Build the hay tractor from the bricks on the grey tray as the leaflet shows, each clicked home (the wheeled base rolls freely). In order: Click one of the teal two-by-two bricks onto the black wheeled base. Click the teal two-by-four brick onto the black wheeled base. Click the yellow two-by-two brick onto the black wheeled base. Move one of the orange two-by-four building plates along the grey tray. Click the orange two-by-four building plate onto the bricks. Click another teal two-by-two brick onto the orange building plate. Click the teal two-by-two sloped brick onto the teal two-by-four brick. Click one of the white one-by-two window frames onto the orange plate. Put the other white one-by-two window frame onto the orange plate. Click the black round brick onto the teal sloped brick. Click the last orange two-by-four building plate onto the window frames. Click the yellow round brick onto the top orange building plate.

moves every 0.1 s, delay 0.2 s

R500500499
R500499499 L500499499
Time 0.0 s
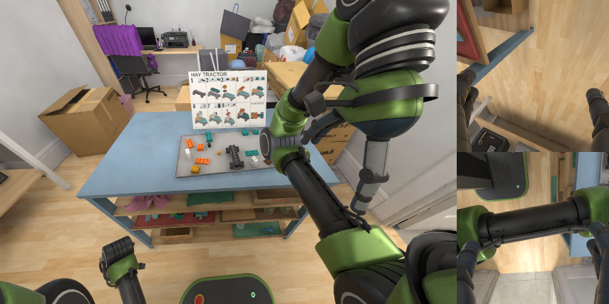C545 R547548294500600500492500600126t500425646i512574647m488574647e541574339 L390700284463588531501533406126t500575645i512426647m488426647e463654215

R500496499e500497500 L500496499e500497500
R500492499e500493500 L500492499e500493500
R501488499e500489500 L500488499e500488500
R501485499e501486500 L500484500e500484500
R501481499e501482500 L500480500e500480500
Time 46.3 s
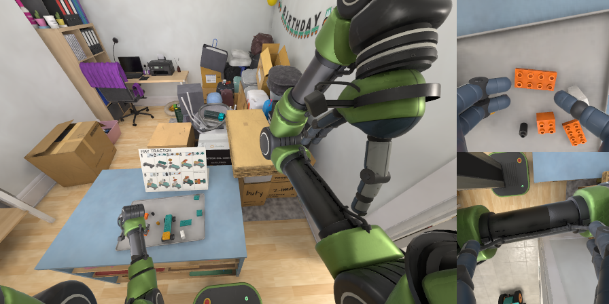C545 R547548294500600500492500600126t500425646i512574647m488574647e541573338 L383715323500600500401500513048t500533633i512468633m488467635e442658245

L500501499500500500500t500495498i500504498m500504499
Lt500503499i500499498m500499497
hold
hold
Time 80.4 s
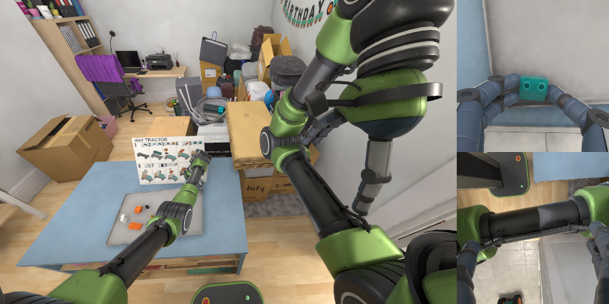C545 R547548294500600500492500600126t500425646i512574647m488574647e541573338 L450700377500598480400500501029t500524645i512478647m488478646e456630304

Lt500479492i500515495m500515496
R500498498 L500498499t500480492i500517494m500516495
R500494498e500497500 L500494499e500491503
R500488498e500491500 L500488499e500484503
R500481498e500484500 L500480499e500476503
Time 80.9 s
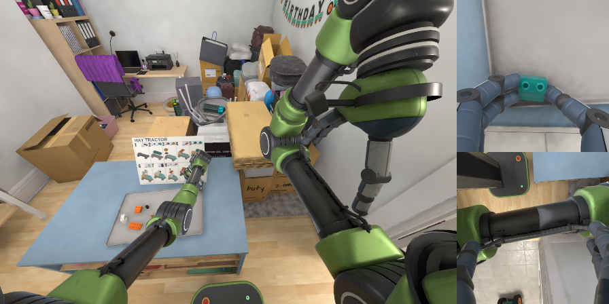C545 R547548294500600500492500600126t500425646i512574647m488574647e541573338 L450700377500598480400500501026t500521644i512478646m488478646e456629304

R500475498e500477500 L500473498e500472503
R500468498e500471500 L500467498e500470502
R499466498e500468500 L499465498e500469502
R499466499e500469500 L499466498e500469502
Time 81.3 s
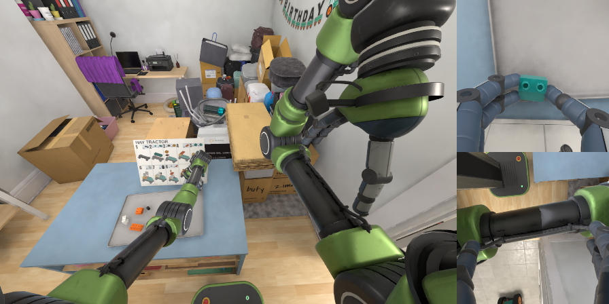C545 R547548293500600500492500600126t500425646i512574647m488574647e541573338 L450700377500598480400500501026t500521644i512478646m488478646e456630304

R499469499e500472500 L499469499e500468503
R500470499e501473500 L500470499e500469503
R500471498e501474500 L500471499e500469503
R500471498e501474500 L500471498e500469503
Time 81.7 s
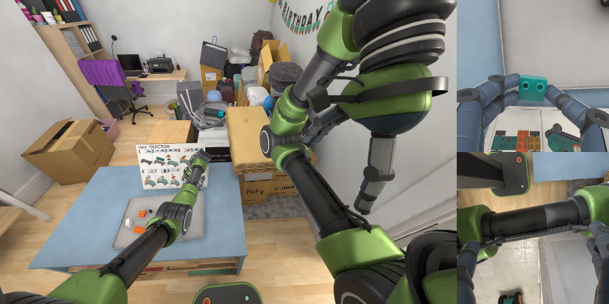C545 R547547294500600500492500600126t500425646i512574647m488574647e541570338 L450699377500598480400500501026t500521644i512478646m488478646e456629304

R500472498e501474500 L500471498e500468503
R500471498e501474500 L500470498e500468503
R500472498e501475500 L500471499e500468503
R500472499e500474500 L500471499e500469503
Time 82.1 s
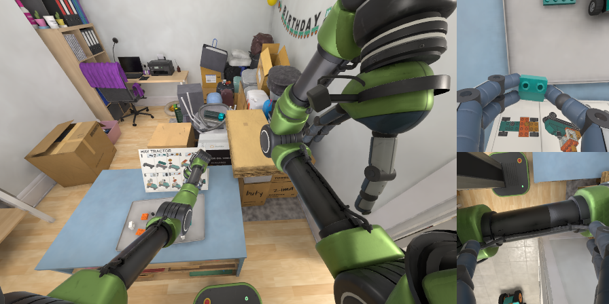C545 R547546294500600500492500600126t500425646i512574647m488574647e541571338 L450699377500598480400500501026t500521644i512478646m488478646e456630303

R500472499e500475500 L500472499e500469503
R500472499e500475500 L500472498e500469503
R500472498e500475500 L500472498e500468503
R500475498e500478499 L500474498e500467504
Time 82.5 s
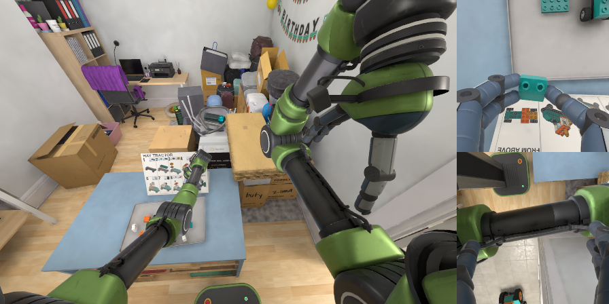C545 R547547294500600500492500600126t500425646i512574647m488574647e541572338 L450699377500598480400500501026t500521644i512478646m488478646e456630304

R500480498e500483499 L499479498e500469505
R499487498 L499486499e500477505
hold
L500496499
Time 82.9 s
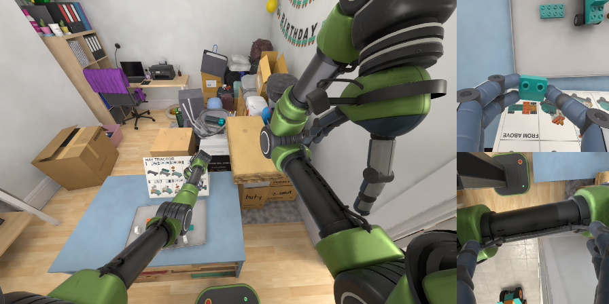C545 R547548294500600500492500600126t500425646i512574647m488574647e541573338 L450700377500598479400500501026t500521644i512478646m488478646e456629304

R500498499
hold
hold
hold
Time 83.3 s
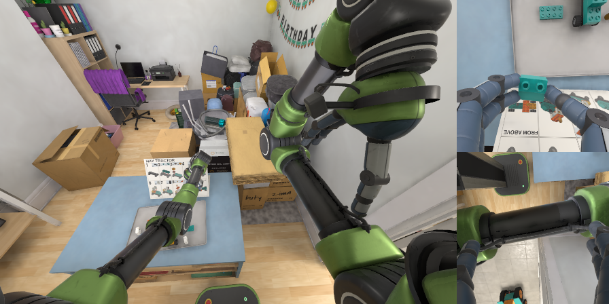C545 R547548294500600500492500600126t500425646i512574647m488574647e541573338 L450701377500598479400500501026t500521644i512478646m488478646e456630304

L492498490500499500500
L482499480500497500500
L469507466500495500500
L459516455499494500500
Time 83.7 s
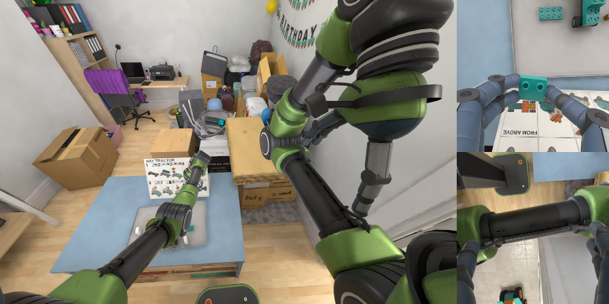C545 R547548293500600500492500600126t500425646i512574647m488574647e541573338 L448700375500598480400500499026t500521644i512478646m488478646e454632301

L453526448499493500500
L451532446499492500500
L452537446499492500500
L454539449499493500500
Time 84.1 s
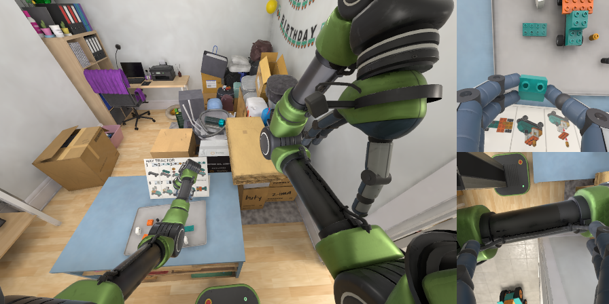C545 R547548294500600500492500600126t500425646i512574647m488574647e541573338 L434707360502598479400500492026t500521644i512478646m488478646e448644287

L461537456500494500500
L469533465500495500500
L479527475
L487521484500498500500
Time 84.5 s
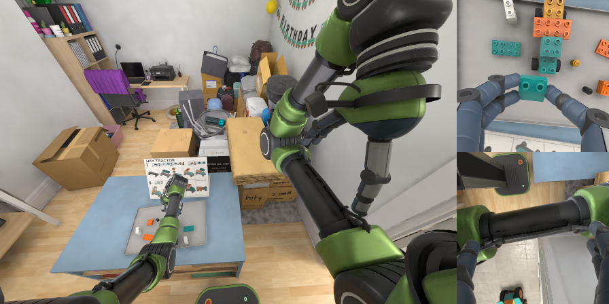C545 R547548294500600500492500600126t500425646i512574647m488574647e541574338 L421719347504598479401501485026t500521644i512478646m488478646e444650277

L493513491
hold
hold
hold
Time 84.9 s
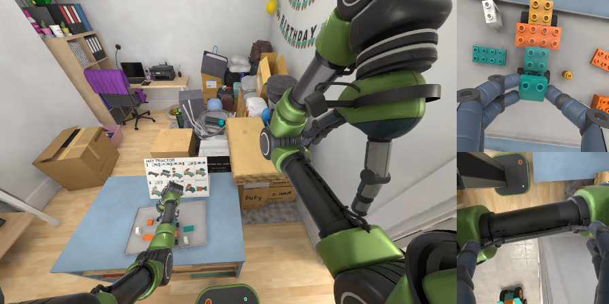C545 R547548294500600500492500600126t500425646i512574647m488574647e541574338 L417726342505598479402501482026t500521644i512478646m488478646e442651272

hold
L500506498501499499500
L499512498502498498500
L499514497
L500511497
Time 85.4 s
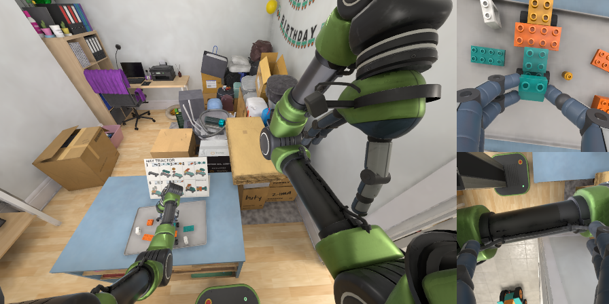C545 R547548294500600500492500600126t500425646i512574647m488574647e541574338 L417728341506598480402502482026t500521644i512478646m488478646e441652272

L501507497
L501504497
L501502497t500482493m500517494
L500501498
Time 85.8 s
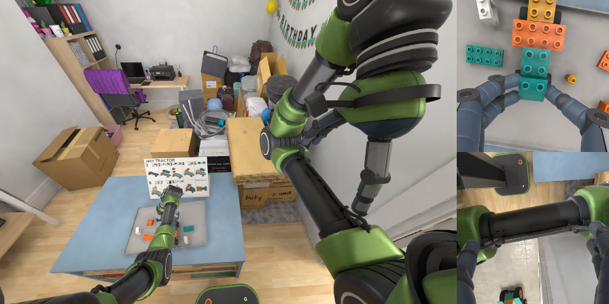C545 R547548294500600500492500600126t500425646i512574647m488574647e541574338 L417731341507598480402503481026t500521644i512478646m488478646e441652272

L500501499
L500501499
L500501499
L500501499
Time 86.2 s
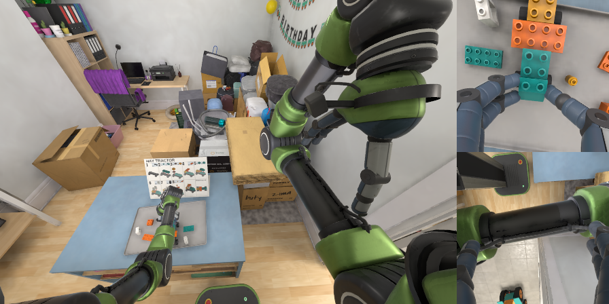C545 R547548294500600500492500600126t500425646i512574647m488574647e541573338 L417731340507598481402503481026t500521644i512478646m488478646e441652272

L500502499
L500502499
L500504499
L500506498
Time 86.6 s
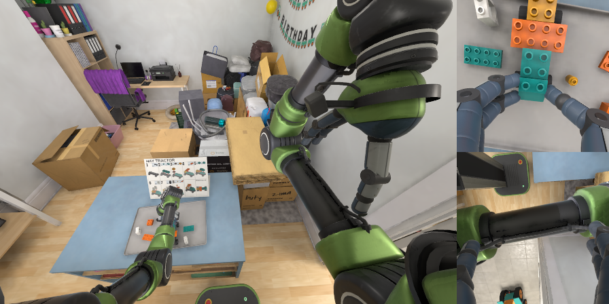C545 R547548294500600500492500600126t500425646i512574647m488574647e541574338 L417732341507598481402503481026t500521644i512478646m488478646e441651272

L500508498
L500509498
hold
hold
